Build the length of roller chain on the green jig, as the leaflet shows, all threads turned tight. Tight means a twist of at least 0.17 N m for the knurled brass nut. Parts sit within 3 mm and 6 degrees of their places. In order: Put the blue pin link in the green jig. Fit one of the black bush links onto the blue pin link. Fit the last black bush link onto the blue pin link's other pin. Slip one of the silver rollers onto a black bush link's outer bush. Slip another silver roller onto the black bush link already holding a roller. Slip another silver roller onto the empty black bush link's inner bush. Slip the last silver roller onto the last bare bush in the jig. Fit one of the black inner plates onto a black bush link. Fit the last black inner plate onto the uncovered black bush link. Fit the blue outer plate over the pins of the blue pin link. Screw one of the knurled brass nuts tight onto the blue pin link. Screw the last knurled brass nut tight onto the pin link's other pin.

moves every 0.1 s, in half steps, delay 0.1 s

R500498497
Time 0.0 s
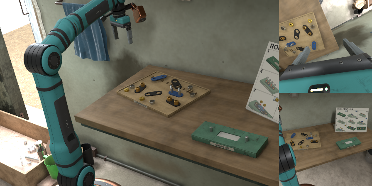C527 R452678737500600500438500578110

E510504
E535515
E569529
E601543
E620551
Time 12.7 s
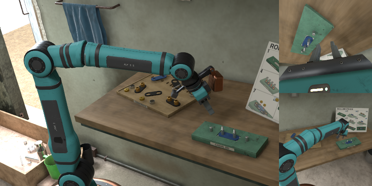C527 R537712604539592507481500598033

R431500620500510500500
R431504620500510500500
R430510619502510500500
R431514620502512500500
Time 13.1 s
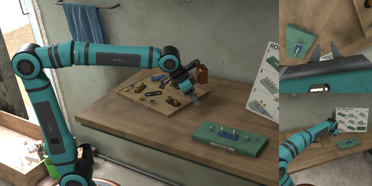C527 R526712624539592504487501599033

R430516619502512500500
R432520620500512502500
R432524619500510502500
R435530616502510502500
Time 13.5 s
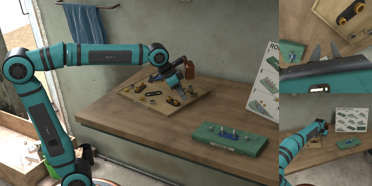C527 R515716643539592502495501600033

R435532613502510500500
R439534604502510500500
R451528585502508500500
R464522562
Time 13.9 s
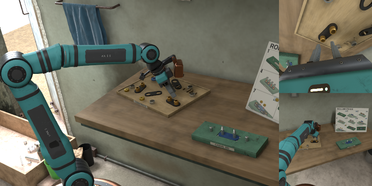C527 R505721662539592499501500600033

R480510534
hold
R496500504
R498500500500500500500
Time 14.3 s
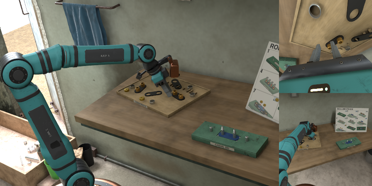C527 R501723668539592499502500600033

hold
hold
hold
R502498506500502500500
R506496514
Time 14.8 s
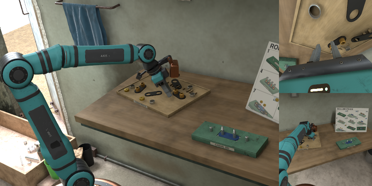C527 R501723668539592499502500600033

R515498526500504500500
R519498538500506500500
R525498545500508498500
R526496551500510498500
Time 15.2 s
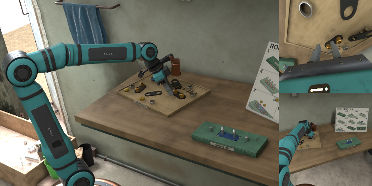C527 R504723672539592498505500600033

R527498551500510498500
R525498548500508498500
R519498539500506498500
R515498529
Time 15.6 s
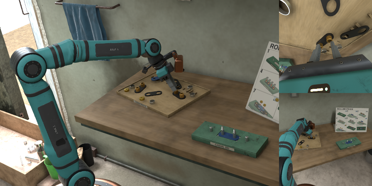C527 R508724681540592496510500600033

hold
hold
hold
hold
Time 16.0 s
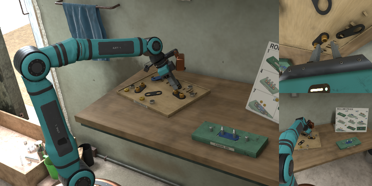C527 R510723684540591495511500599033

R498506500
R498514500
R498526500
R498530498
R498528498
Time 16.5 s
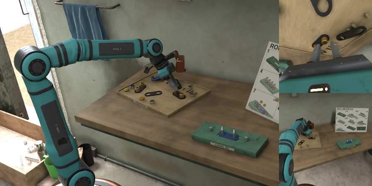C527 R510726684540591495511500599033

R500518498
R498510498
hold
hold
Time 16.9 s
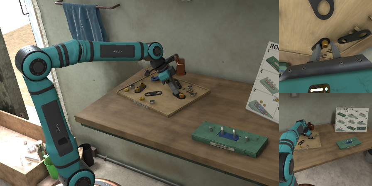C527 R510730684540591495511500599033

R498498500500502500467
hold
hold
hold
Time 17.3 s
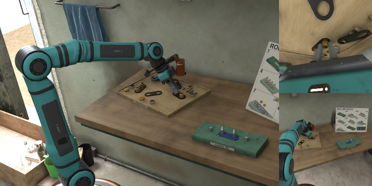C527 R510730684540591495512500599020

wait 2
R500488498
R500478498
R503460492500498500500
R506448481
R517444456500494500500
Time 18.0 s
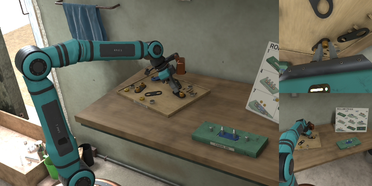C527 R510727683540592495512500599020

R528448430500492500500
R540456405500490500500
R546462391500488500500
R549466384500488498500
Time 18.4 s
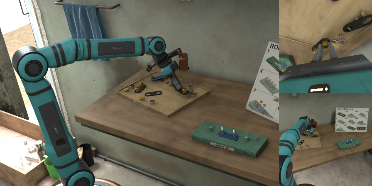C527 R514719674540592497507500600020

R549470381500488498500
R550474380500488498500
R552476379498488500500
R552478380498488500500
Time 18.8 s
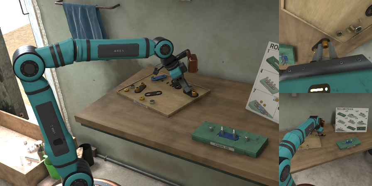C527 R523715655540592501500499600020

R552482379498488500500
R550484380500486498500
R550486378500486498500
R551488379498486498500
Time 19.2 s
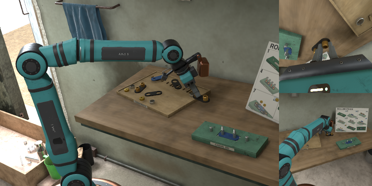C527 R532712635539592503493499600020

R552490378498488500500
R550494379498488500500
R550496380498488500500
R551498380498488498500
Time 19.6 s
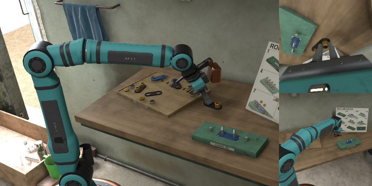C527 R540710615539592506485499599020

R551500381500488498500
R549502379500488500500
R549506382500488500500
R546512389498488500500
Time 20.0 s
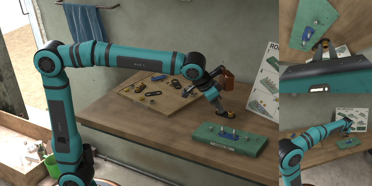C527 R549711595539592510478499598020

R540516405499488498500
R527516431
R516514457
R506508481
